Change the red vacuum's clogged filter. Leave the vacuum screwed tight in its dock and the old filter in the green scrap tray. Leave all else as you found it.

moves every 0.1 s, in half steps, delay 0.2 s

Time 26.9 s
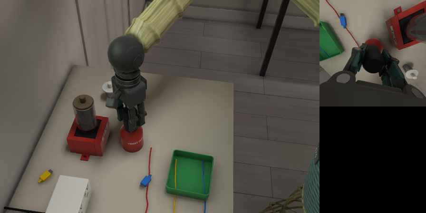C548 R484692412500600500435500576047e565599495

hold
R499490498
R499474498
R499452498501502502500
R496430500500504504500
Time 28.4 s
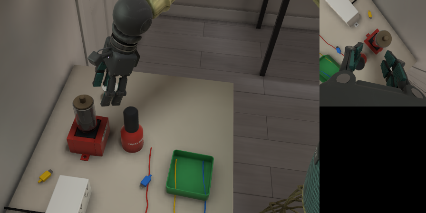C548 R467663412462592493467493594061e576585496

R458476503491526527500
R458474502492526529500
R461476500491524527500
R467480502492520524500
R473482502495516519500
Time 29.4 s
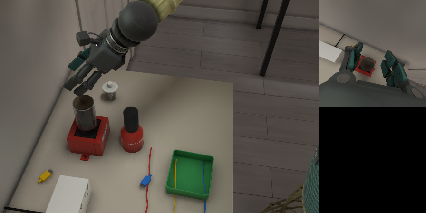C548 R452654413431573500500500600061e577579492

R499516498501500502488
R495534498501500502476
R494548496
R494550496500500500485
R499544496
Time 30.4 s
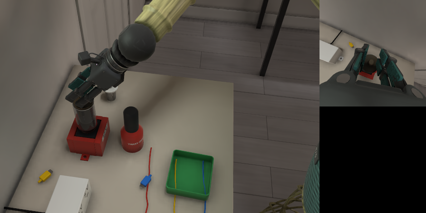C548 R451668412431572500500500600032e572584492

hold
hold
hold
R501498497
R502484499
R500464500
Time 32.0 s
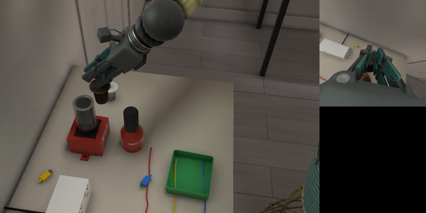C548 R471646405431572505508500600014e586567489

R598528459502514499500
R595538458499514498500
R588552461499514498500
R583560465499512498500
R579568467500512500500
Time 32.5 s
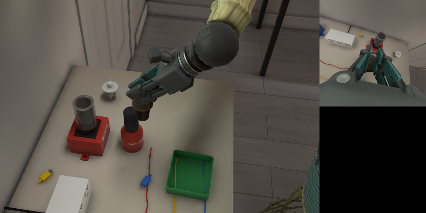C548 R497653394432572513519500598014e588560482

R577572467500512500500
R576574468501512497500
R572574470501512497500
R559574475500510500500
R542572481500508500500
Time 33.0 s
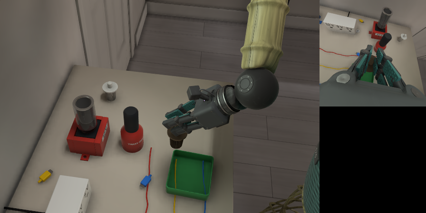C548 R518672386434572521530500595014e576559467

R522556489
R509540496
R502520499
hold
hold
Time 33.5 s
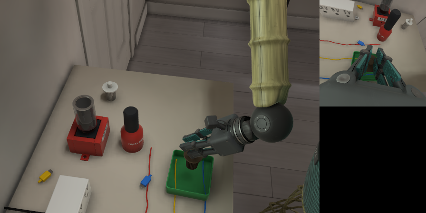C548 R526687383435572524535500594014e565565458

hold
hold
hold
R501498502
hold
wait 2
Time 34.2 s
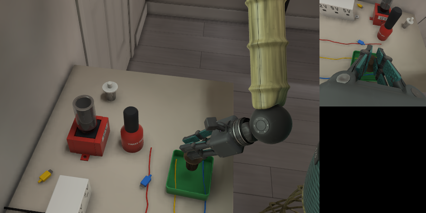C548 R526687383435572524535500594014e565565459

R499516498
R499532498
R500546500
R502550499
R502540499
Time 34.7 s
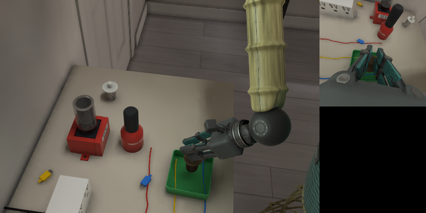C548 R526691383435572524535500594014e561568457

R499526498
R500514500
hold
hold
R502498499500500500526
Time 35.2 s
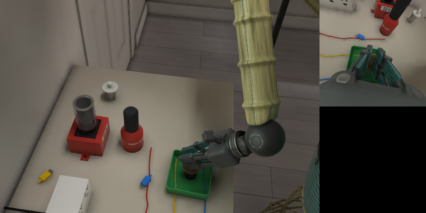C548 R526700383435572524535500594014e556573455

hold
hold
hold
R499498498
R499484498
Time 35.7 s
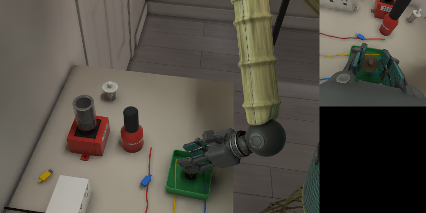C548 R526699383435572524535500594040e556573455

R497464503
R486446518
R472438537500498500503
R454444559
R443458574499496498505
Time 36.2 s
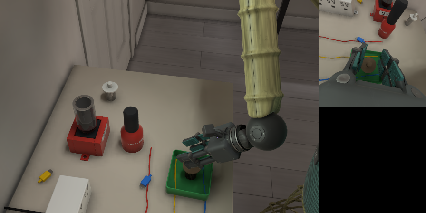C548 R524691385435572524535500594040e566567462

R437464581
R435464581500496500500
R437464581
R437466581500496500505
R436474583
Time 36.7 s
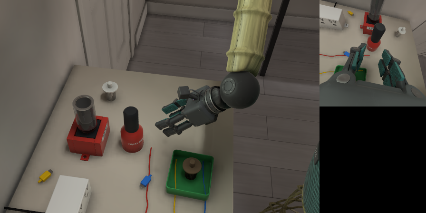C548 R507679405435573521531500595046e583566485

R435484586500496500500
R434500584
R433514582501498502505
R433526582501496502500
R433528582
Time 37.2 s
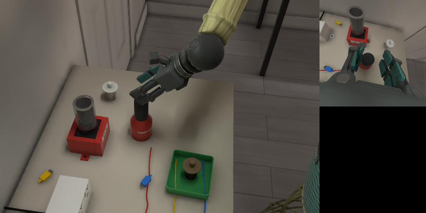C548 R490675428435573519528500596054e592572499

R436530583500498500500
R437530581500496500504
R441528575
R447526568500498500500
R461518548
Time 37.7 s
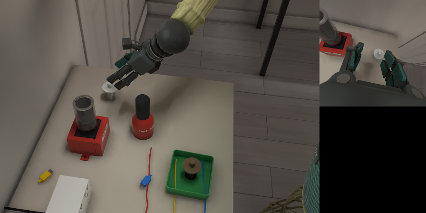C548 R473682448434573517525500597060e592580505

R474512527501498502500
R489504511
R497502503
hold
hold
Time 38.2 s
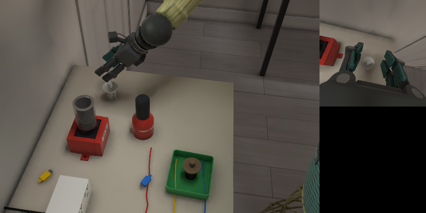C548 R464686460434573516524500597060e590586508

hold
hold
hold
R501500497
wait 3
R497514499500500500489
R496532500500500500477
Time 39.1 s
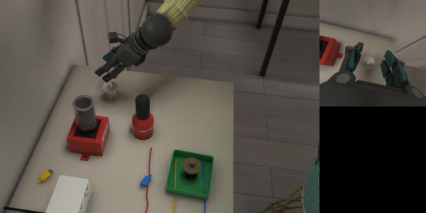C548 R464686460433573516524500597060e590586508

R495548498
R495550498500500500495
R499542498
R500532500
R502518499
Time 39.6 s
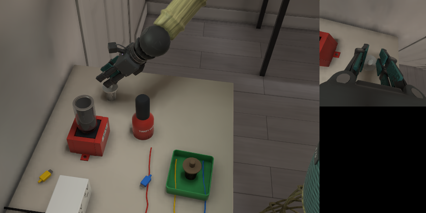C548 R463697459434573516524500597032e585592509

hold
hold
R499498498500500500468
hold
hold
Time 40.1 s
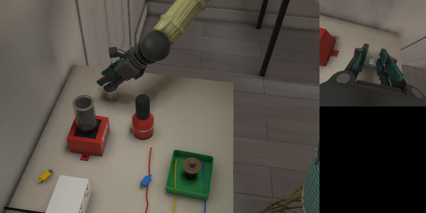C548 R463700459434573516524500597032e585594509

hold
R500498500
R500484500
R499466498
R499442492500498500500
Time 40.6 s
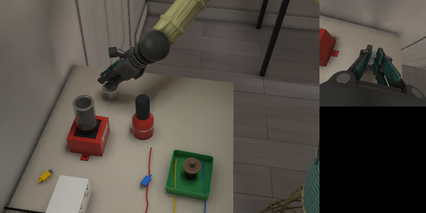C548 R463699460434573516524500597014e585593509

R498426484
R493414471500494500500
R489410457500492500500
R487408451500490500500
R487408451500490500500
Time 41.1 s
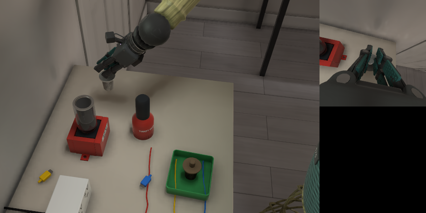C548 R462679454433573514520500598014e590581504

R487410449500490500500
R485412446500490500500
R481424435500488500500
R479436424500488500500
R477458414500490500500
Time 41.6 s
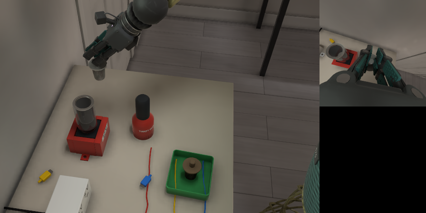C548 R458656439432573507510500599014e591570496

R476474406500490500500
R476490411500490500500
R480498422498490501500
R487508449
R493512472
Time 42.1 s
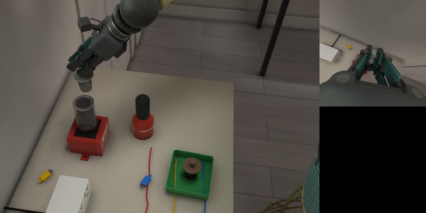C548 R452649416432573501501500600014e582566484

R498510490500498500500
hold
hold
hold
R498512501
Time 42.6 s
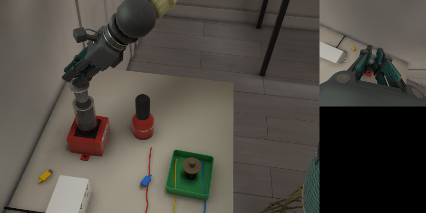C548 R451651412432573500500500600014e580567482

R499528503
R499544503
R500550500
R500552500
R500548500
